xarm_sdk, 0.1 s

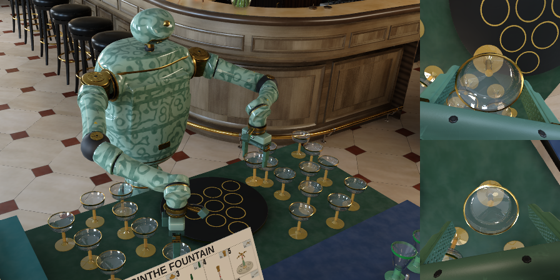R 587 -292 142, 0 0 -100, 78 -63 0, 110. L 472 192 217, -1 3 -100, -100 -2 0, 89. Base. Camera 1487 -1024 1136, -64 61 -47, 68 73 3
right.set_servo_cartesian([587.0, -291.6, 142.3, 179.8, 0.1, 50.8])
right.set_gripper_position(850)
left.set_servo_cartesian([472.0, 191.6, 216.9, 179.7, 1.4, -88.6])
left.set_gripper_position(687)
base.move(0.0, 0.0, 0.0)

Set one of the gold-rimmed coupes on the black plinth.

right.set_servo_cartesian([586.9, -291.6, 142.4, 179.8, 0.1, 50.8])
left.set_servo_cartesian([492.7, 143.4, 206.7, 179.9, 1.1, -82.6])
left.set_gripper_position(649)
base.move(0.2, 0.2, 0.0)
